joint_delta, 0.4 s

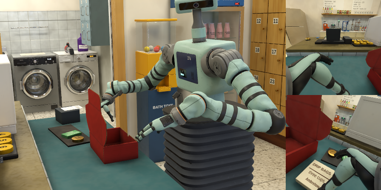R joints 7 53 -14 116 70 -56 49, 443 -246 79, 2 47 -88, 100 7 6, 81, tips 13 -15 101, 18 93 102, 3 94 103. L joints -8 52 15 126 79 -63 71, 421 325 180, 24 -66 -71, -94 -35 0, 81, tips 13 10 103, 18 -89 104, 3 -90 105. Torso joints 262. Base. Camera 874 1444 588, -35 -91 -21, -93 37 -2

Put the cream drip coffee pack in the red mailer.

R499471482491462505502500t500500500i500500500 Lt500500500i500500500m500500500 B500500500
